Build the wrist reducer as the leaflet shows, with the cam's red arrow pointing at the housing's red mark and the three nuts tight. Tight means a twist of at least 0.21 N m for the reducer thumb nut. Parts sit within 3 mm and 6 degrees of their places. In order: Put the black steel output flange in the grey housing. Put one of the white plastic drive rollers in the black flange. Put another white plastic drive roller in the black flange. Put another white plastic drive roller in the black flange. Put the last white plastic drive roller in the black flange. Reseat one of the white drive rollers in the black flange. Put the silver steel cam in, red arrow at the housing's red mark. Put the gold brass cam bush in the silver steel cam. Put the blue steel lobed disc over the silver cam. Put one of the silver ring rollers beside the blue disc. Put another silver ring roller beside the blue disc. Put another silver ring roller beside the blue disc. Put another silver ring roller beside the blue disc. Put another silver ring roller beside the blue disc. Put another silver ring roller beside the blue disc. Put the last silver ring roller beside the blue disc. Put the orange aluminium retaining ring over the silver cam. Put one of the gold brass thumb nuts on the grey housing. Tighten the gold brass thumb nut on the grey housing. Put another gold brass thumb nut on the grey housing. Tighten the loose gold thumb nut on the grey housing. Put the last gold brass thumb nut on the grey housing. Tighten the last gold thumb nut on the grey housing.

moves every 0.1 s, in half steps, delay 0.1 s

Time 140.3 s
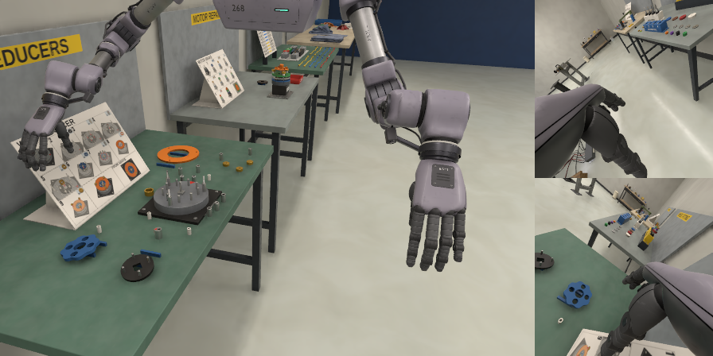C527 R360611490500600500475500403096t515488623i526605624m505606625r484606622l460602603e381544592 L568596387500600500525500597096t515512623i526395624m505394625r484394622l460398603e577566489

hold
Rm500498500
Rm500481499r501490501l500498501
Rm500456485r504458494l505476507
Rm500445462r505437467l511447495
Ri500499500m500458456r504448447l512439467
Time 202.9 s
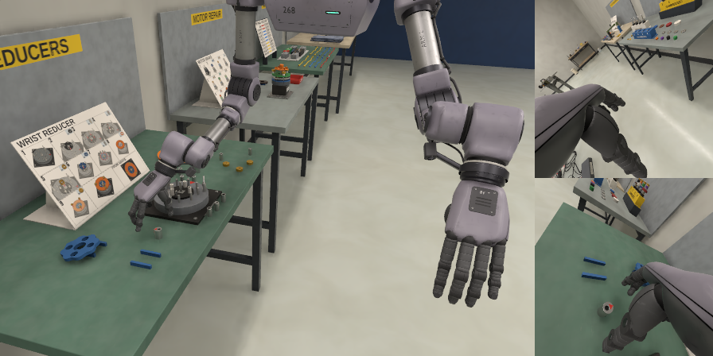C527 R423657488499600501428500431096t515489623i526605625m505597626r489540566l473538559e483582568 L574596369500600500541500591096t515512623i526395624m505394625r484394622l460398603e601566468

Rm500502499
R501494504500506498500t500503501i500496501m500494500
R502484509500514498500t500506501i499493501m500489500
R502480515500522500500t500510501i499490500m500488500
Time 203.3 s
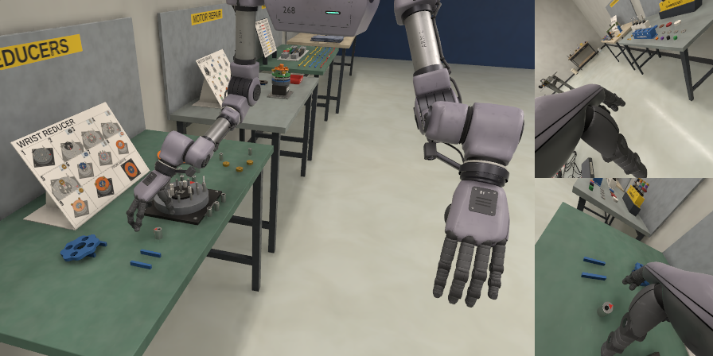C527 R423655488500600501426501433096t515489623i526603625m505600625r489540566l473538559e484582568 L574596369500600500541500591096t515512623i526395624m505394625r484394622l460398603e601566468

R505482522500530500500t500511501i499490500m500489500
R504486524500536500500t500511500i499490500m500489500
R504488524500538500500t500511500i499490500m500489500
R504490524500536500500t500511500i499490500m500489500
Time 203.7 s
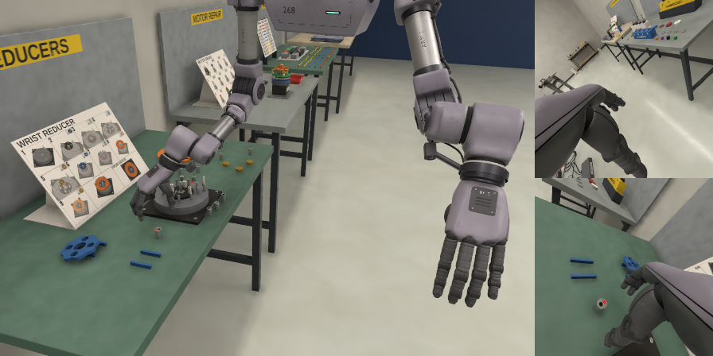C527 R423652493500600500412500452070t515503625i524590626m505586625r489540566l473538559e488581570 L574596369500600500541500591096t515512623i526395624m505394625r484394622l460398603e601566468

R504490526500538500500t500511500i499490500m500489500
R504492526502538500500t500510500i499489500m500489500
R504492526502536500500t500510500i499489500m500489500
R504492524500536500500t500510500i499489500m500493500
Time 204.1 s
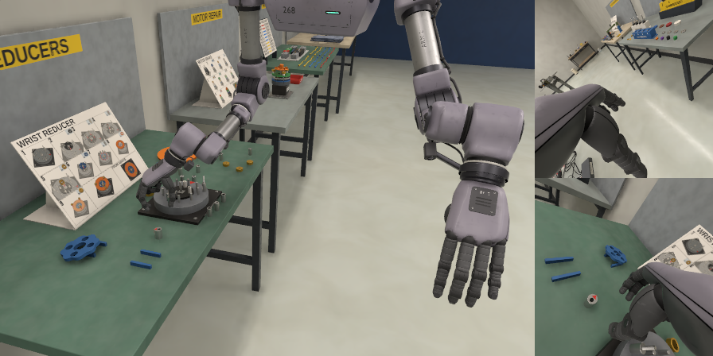C527 R424650498500600500402500479043t515516625i523576626m505572625r489540566l473538559e491581570 L574596369500600500541500591096t515512623i526395624m505394625r484394622l460398603e601566468

R504492524500536500500t500510500i499489500m500495500
R502494523502536500500t500510500i499494500m500496500
R502494525502538500500t500504500i500496500
R504492524500538500500m500499500
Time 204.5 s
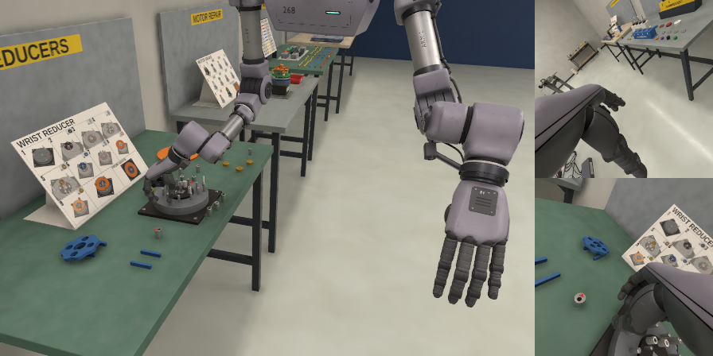C527 R425648504500600500400500507022t515527625i522565626m505564625r489540566l473538559e493581569 L574596369500600500541500591096t515512623i526395624m505394625r484394622l460398603e601566468

R504492524500536500500t501505498i500496499m500497499r500500499l500500499
R504494524502536500500t500502500i500499500m500500501r500500499l500499500
R502494523502536500500m500501500r500501500
R504494526500538500500m500501500r500500501l500500501
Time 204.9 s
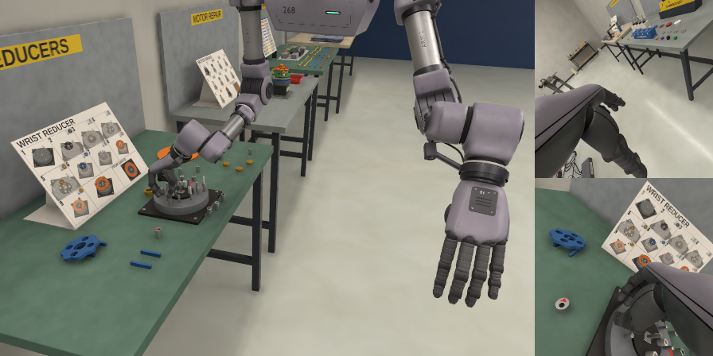C527 R426647509500600500405500531017t515531624i522562625m505562625r489540566l473538559e493581568 L574596369500600500541500591096t515512623i526395624m505394625r484394622l460398603e601566468

R504494526500538500500
R504496526502536499500
R502496523502536499500
R502496525500536500500
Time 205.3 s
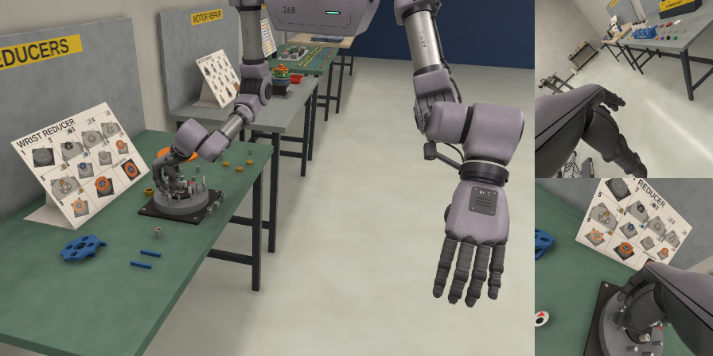C527 R427645514500600500418500557019t515530625i522563626m505563625r489540567l473538560e492581566 L574596369500600500541500591096t515512623i526395624m505394625r484394622l460398603e601566468

R504496524500536500500
R504496526502538500500
R502496523502538500500
R504498526500536498500
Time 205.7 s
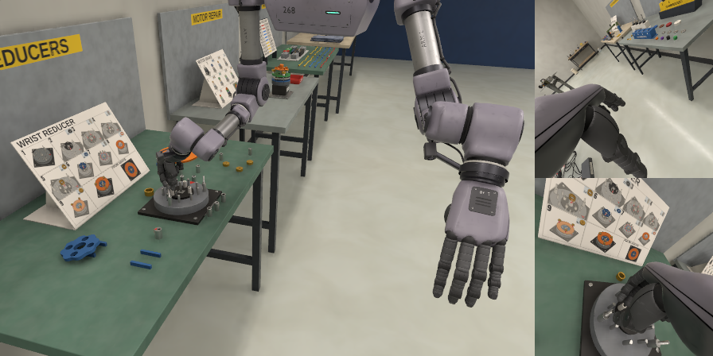C527 R428644520500600500439500580019t515530625i522563626m505563625r489540567l473538560e489582565 L574596369500600500541500591096t515512623i526395624m505394625r484394622l460398603e601566468

R504500526500536498500
R504500524500536500500
R503502521500534500500
R502506517502526499500
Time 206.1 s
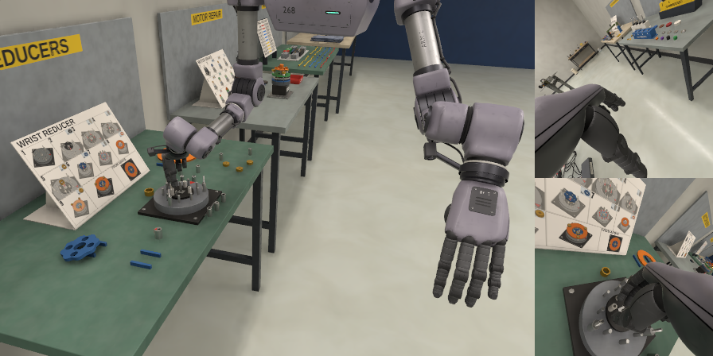C527 R428644525500600500460500592019t515530625i522563626m505563625r489540567l473538560e486582566 L574596369500600500541500591096t515512623i526395624m505394625r484394622l460398603e601566468

R500512510502514499500
R501512504500506500500
hold
hold
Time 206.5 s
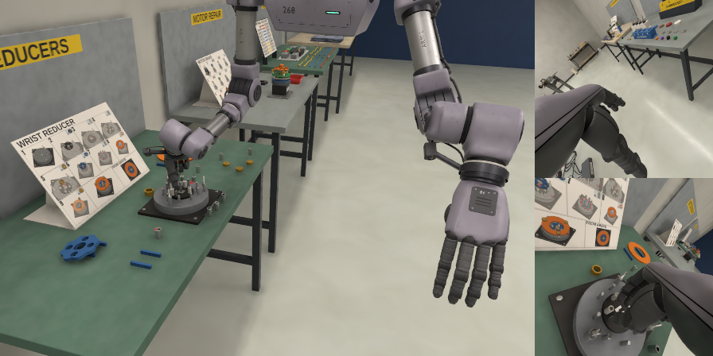C527 R429646528500600500473500596019t515530625i522563626m505563625r489540567l473538560e484582566 L574596369500600500541500591096t515512623i526395624m505394625r484394622l460398603e601566468

R500500500500500500500
hold
R494510499
R484524496
R484532496
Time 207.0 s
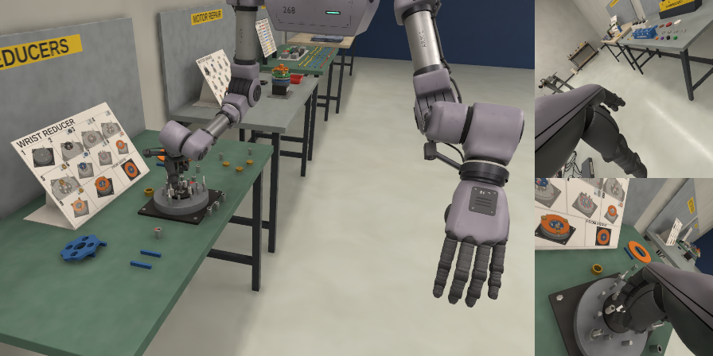C527 R428648528500600500473500596019t515530625i522563626m505563625r489540567l473538560e483582566 L574596369500600500541500591096t515512623i526395624m505394625r484394622l460398603e601566468

R492534498
R500524498
hold
hold
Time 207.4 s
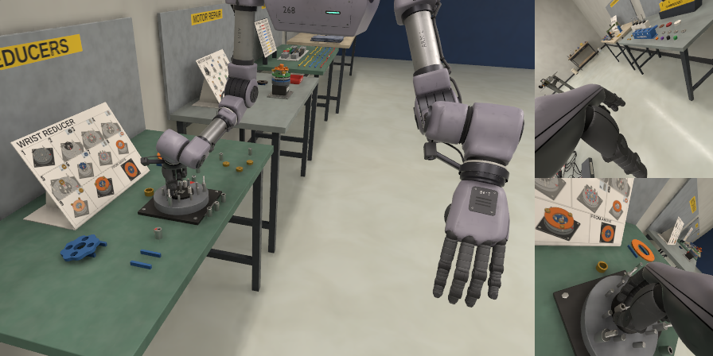C527 R427653527500600501473499596018t515530625i522563626m505562624r489540567l473538560e481582563 L574596369500600500541500591096t515512623i526395624m505394625r484394622l460398603e601566468

R500504502m500502501
hold
Rm500503502
Rt500503500i500497500m500501502
Rt500506500i499494500m500497501
Rt500506500m500495500
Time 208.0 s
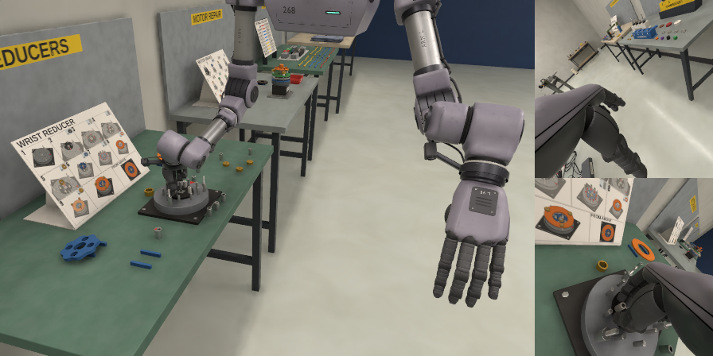C527 R427654527500600500473500596016t515531625i522562626m505561625r489540567l473538560e481582563 L574596369500600500541500591096t515512623i526395624m505394625r484394622l460398603e601566468

Rt500506500i499494500m500494500
Rt500506500i499494500m500495500
Rt500501500i499493500m500499500
Rt501505498i500497498m500498498r500500499
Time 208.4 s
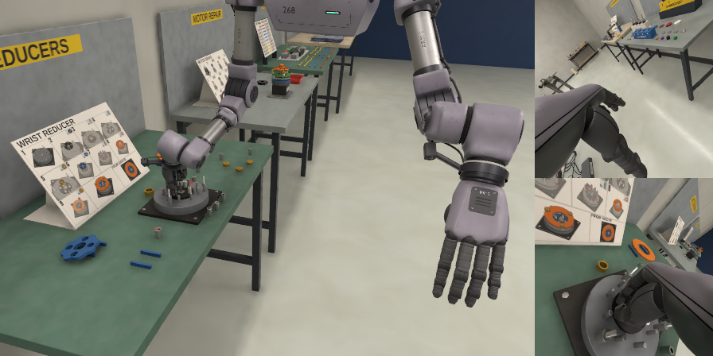C527 R426654527500600500473500596005t515536625i521556626m505556626r489540567l473538560e481582563 L574596369500600500541500591096t515512623i526395624m505394625r484394622l460398603e601566468

Rt501510496i500496497m500496497r500500497l500500498
R500496500t501509497i500499498m500497499
R502480499500494500500i500498499r500500497l500500497
R502466499500484500500t500506498i500496499r500500497
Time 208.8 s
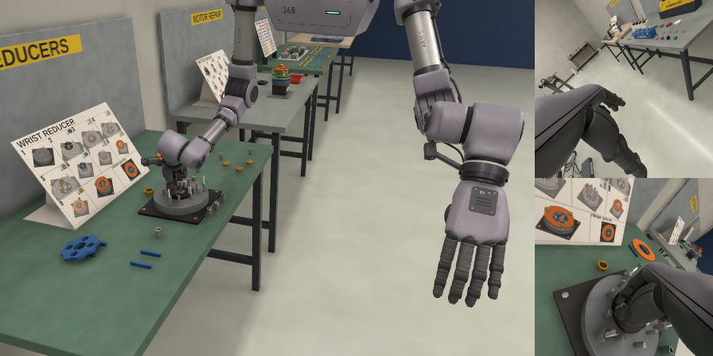C527 R427653527500600500472500596004t515537624i521556625m505556625r489540564l473538558e482582564 L574596369500600500541500591096t515512623i526395624m505394625r484394622l460398603e601566468

R504468499500474500500m500497498r500500497l500500498
R507478498500466500500m500496498r500500497l500500498
R507488498500464500500t501507498r500501497l500500498
R507492498500462500500i500495498l500500498
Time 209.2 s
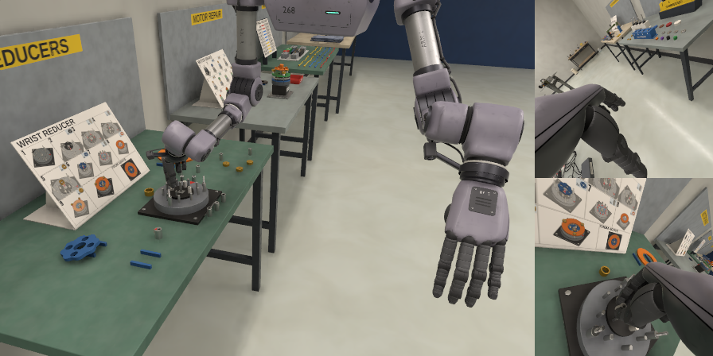C527 R428647527500600500453500588004t515537624i521556626m505556625r489540560l473538555e487581569 L574596369500600500541500591096t515512623i526395624m505394625r484394622l460398603e601566468

R507494498500462500500t501508497r500501498l500501498
R507496498500464500500t500509497m500496498r500501498l500501498
R507498498500464502500l500501498
R507500498500462502500t500506499i500497499m500497499r500501499
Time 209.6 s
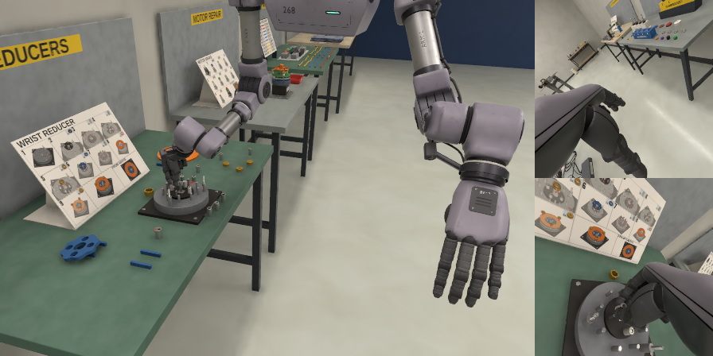C527 R429646526501600501433500574003t515537624i521555625m505556625r488541558l473539553e492581572 L574596369500600500541500591096t515512623i526395624m505394625r484394622l460398603e601566468

R507502498500464500500l500501499
R505502497498470500500t501507498i500496499l500501500
R504506499498480500500
R504510501500490500500m500496498
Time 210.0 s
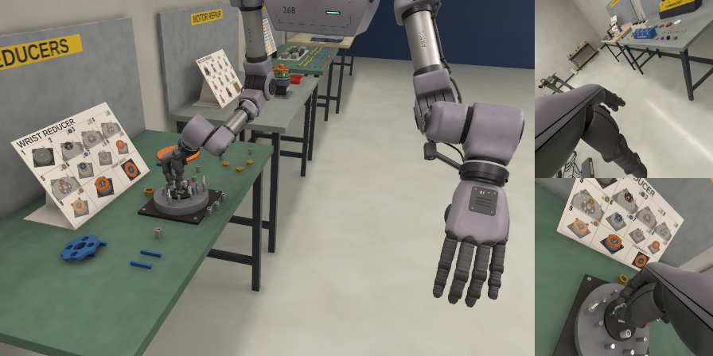C527 R430646525500600501416500554004t515537625i521556625m505556625r488542557l472540552e496580577 L574596369500600500541500591096t515512623i526395624m505394625r484394622l460398603e601566468

R500506500500496500500
hold
R500500500
hold
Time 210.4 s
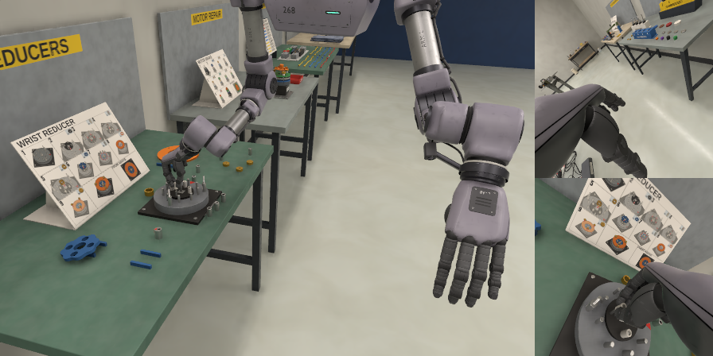C527 R431647526501600500413500550004t515537624i521556626m505556625r488542557l472540552e497579578 L574596369500600500541500591096t515512623i526395624m505394625r484394622l460398603e601566468

R500502500500500502500
R500504498503500503500
R500508498507500504500
R501512496
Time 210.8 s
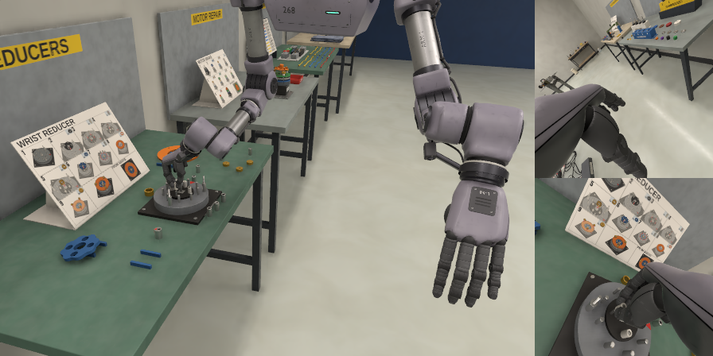C527 R431648525499600502413498550004t515537624i521556626m505556625r488542557l472540552e497579578 L574596369500600500541500591096t515512623i526395624m505394625r484394622l460398603e601566468

R500514500
R500518502
R500524500
R500522500
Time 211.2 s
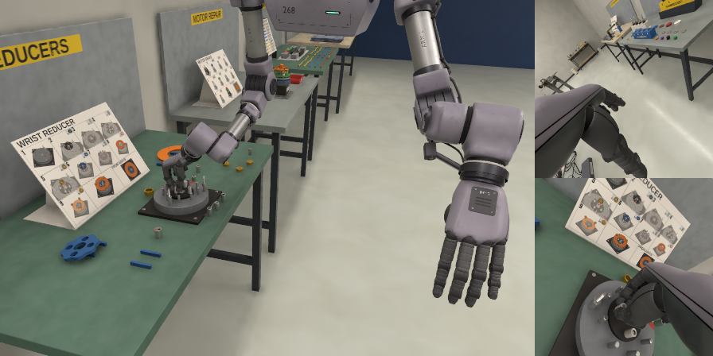C527 R431652525498600504413497550004t515537624i521556626m505555625r488542557l472540552e496580576 L574596369500600500541500591096t515512623i526395624m505394625r484394622l460398603e601566468

R500516500
R500508500
Rt500508497i500495498l500500499
hold
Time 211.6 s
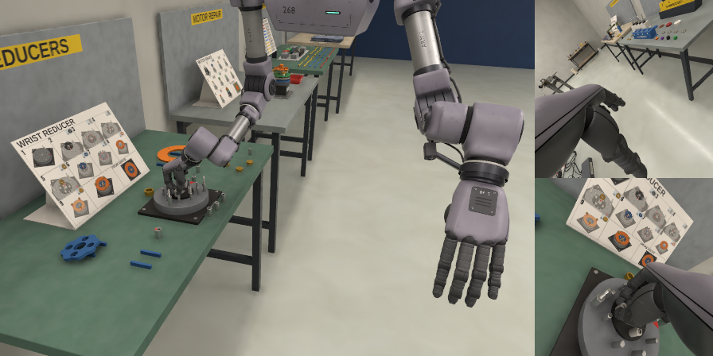C527 R431654525498600504413497550003t515537624i521555626m505555625r488542557l472540552e496580575 L574596369500600500541500591096t515512623i526395624m505394625r484394622l460398603e601566468

Rr500501499
Rt500506499i500497499m500497499
Rt500502500i500499500m500499500r500499500
Rt500499500i500501500m500501500r500499501
hold
Rt500499500i500501500m500501500
Rt500499500i500501500m500501500
Rt500497500i500504500m500504500
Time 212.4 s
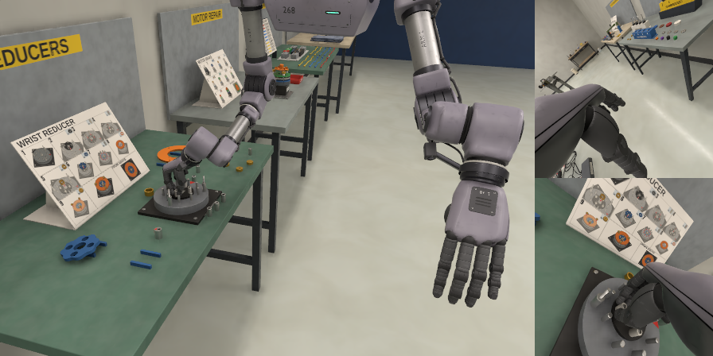C527 R431654525498600504413497550007t515535624i521557626m505557625r488542557l472540551e496580575 L574596369500600500541500591096t515512623i526395624m505394625r484394622l460398603e601566468

Rt500494500i501508500m500508500r500499503l500499503
Rt500495500i501506500m500506500r500499505l500498505
Rt500497500r500498506l501498505
Rr500499505l500499505
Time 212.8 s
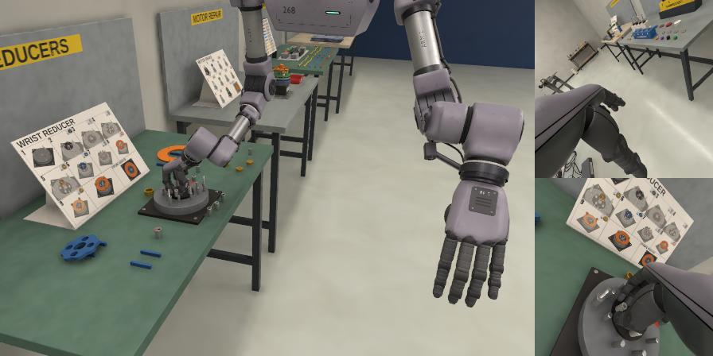C527 R431654525498600503413497550019t515530624i522564626m505564625r489541562l473538556e496580575 L574596369500600500541500591096t515512623i526395624m505394625r484394622l460398603e601566468

Rr500499504
R500494500
R500476500l500500501
R500454500r500500501l500500501
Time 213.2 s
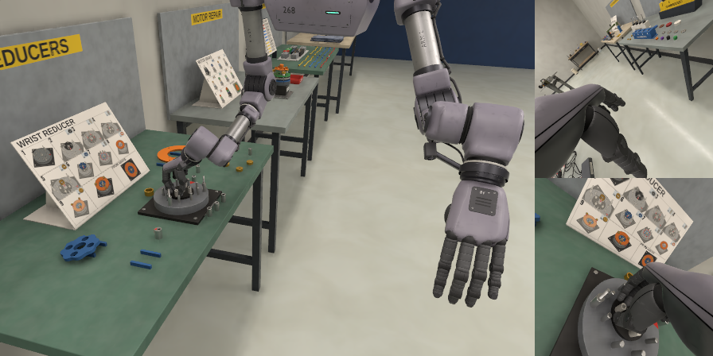C527 R431652525498600503413497550019t515530624i522564626m505564625r489540565l473538559e496580576 L574596369500600500541500591096t515512623i526395624m505394625r484394622l460398603e601566468

R500436500
R500432500
R500448500
R500468500
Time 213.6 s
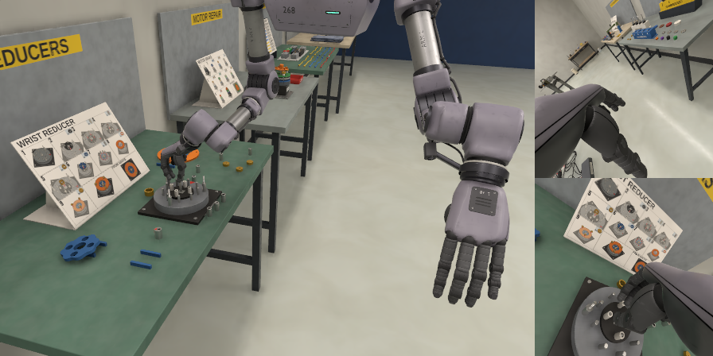C527 R431639525498600503413497550019t515530624i522564626m505564625r489540566l473538559e499579578 L574596369500600500541500591096t515512623i526395624m505394625r484394622l460398603e601566468

R500484500
hold
hold
hold
hold
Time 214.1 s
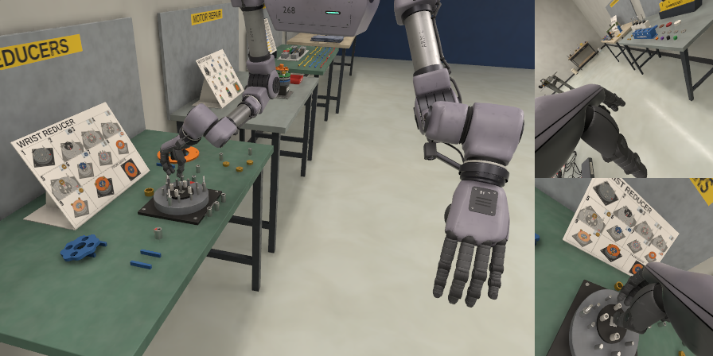C527 R431637525498600504413497550019t515530624i522564626m505564625r489540566l473538559e499579578 L574596369500600500541500591096t515512623i526395624m505394625r484394622l460398603e601566468

hold
Rt500495501i500507501m500496497
Rt500482503i502521503m500484484
Rt500468501i503531501m500478465
Rt500465498i503532498m500486458
Rt501475496i502521496m500496471
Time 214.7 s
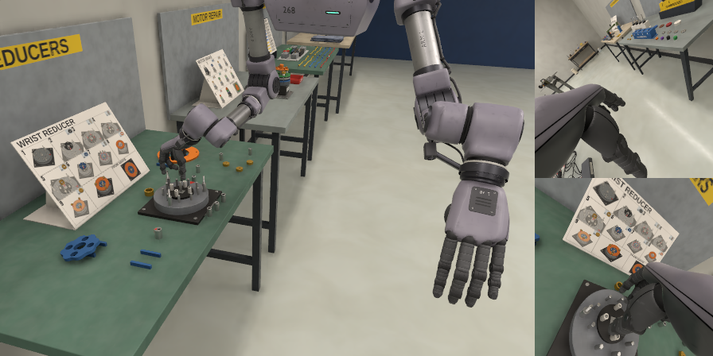C527 R431637525498600503413497550052t514501626i525594627m505542591r489540566l473538559e499579578 L574596369500600500541500591096t515512623i526395624m505394625r484394622l460398603e601566468

Rm500500486
Rm500500494
Rm500500495
R499498498t500501500i500494501m500501497
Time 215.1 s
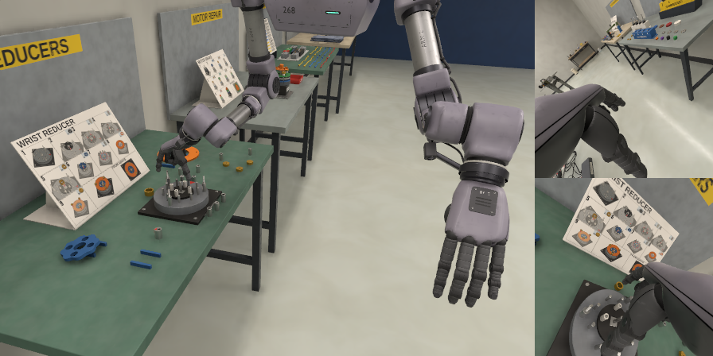C527 R431637525498600503413497550070t515488623i526605624m505543576r489540566l473538559e499579578 L574596369500600500541500591096t515512623i526395624m505394625r484394622l460398603e601566468

R498494491500492500500t500505501i499490501
R496490483500484500500t500508501i499488501
R495498472500476500500t500510501i499489500
R493508463498470500500t500510500i499490500
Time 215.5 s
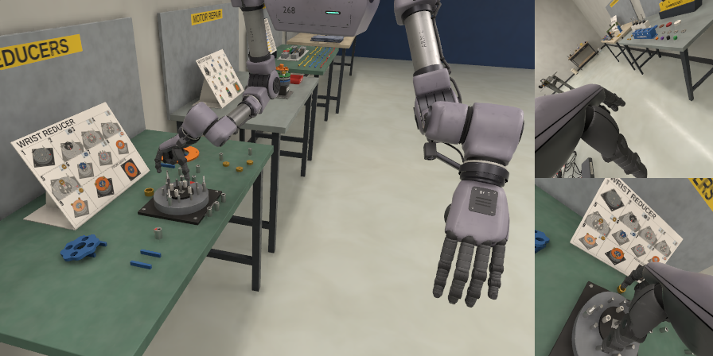C527 R430636523498600503409497542059t515495624i525593626m505544574r489540566l473538559e499579578 L574596369500600500541500591096t515512623i526395624m505394625r484394622l460398603e601566468

R493514461498466500500t500511500i499490500
R493516461498464500500t499511500i499489500
R492516459498464500500t499511500i499489500
R491518461498466500500t500511500i499489500
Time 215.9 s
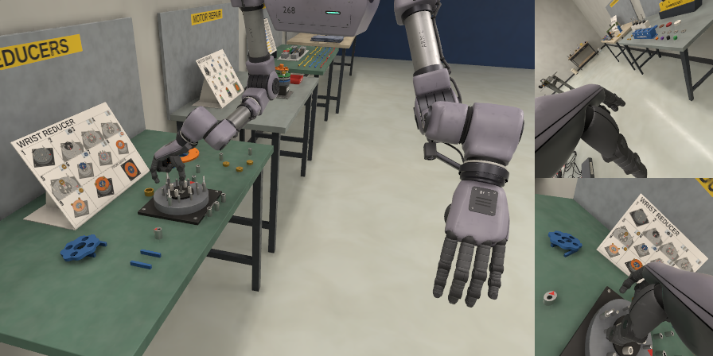C527 R428639513498600502401498514036t515510625i523578626m505544574r489540566l473538559e498580576 L574596369500600500541500591096t515512623i526395624m505394625r484394622l460398603e601566468

R491518461498466500500t500510500i499495500
R493520461498466500500t500508500i499495500
R493520461498466500500t500508500i500496500
R493522461499466498500t500500499i499495499
